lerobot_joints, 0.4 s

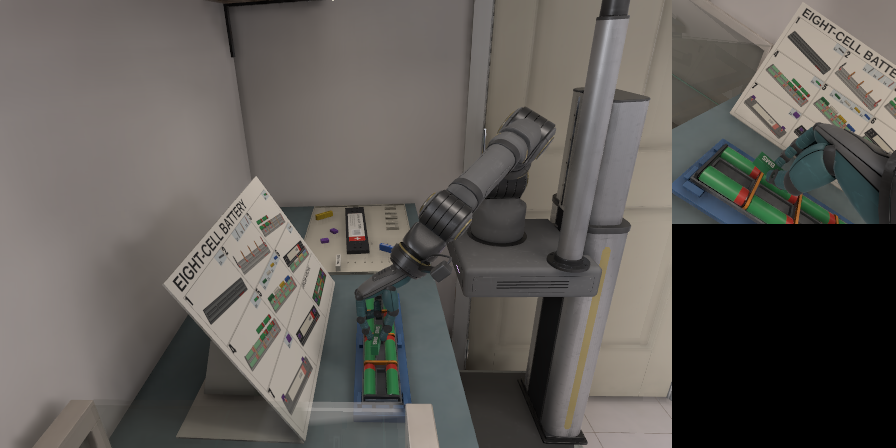R joints -88 48 -40 68 -1 45 75, 380 507 946, 1 24 -97, 100 -7 -1, 1, tips 15 29 104, 14 48 105, 5 38 53. Torso joints 511. Base. Camera 373 1068 1389, 10 -91 -41, -100 -8 -6
{"j1.pos": -88.4, "j2.pos": 48.4, "j3.pos": -40.2, "j4.pos": 68.1, "j5.pos": -1.0, "j6.pos": 45.3, "j7.pos": 75.3, "grip.pos": 1, "thumb_x.pos": 15.0, "thumb_y.pos": 29.1, "thumb_z.pos": 104.4, "index_x.pos": 14.2, "index_y.pos": 48.3, "index_z.pos": 105.3, "middle_x.pos": 5.2, "middle_y.pos": 37.6, "middle_z.pos": 53.0, "t1.pos": 511.1, "forward.pos": 0.0, "left.pos": 0.0, "turn_left.pos": 0.0}

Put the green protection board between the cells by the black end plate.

{"j1.pos": -84.2, "j2.pos": 58.1, "j3.pos": -37.3, "j4.pos": 52.4, "j5.pos": 0.8, "j6.pos": 50.2, "j7.pos": 76.3, "grip.pos": 0, "thumb_x.pos": 16.3, "thumb_y.pos": 40.2, "thumb_z.pos": 101.0, "index_x.pos": 15.6, "index_y.pos": 37.1, "index_z.pos": 101.1, "middle_x.pos": 5.2, "middle_y.pos": 37.7, "middle_z.pos": 52.9, "t1.pos": 511.2, "forward.pos": -0.1, "left.pos": 0.0, "turn_left.pos": 0.0}
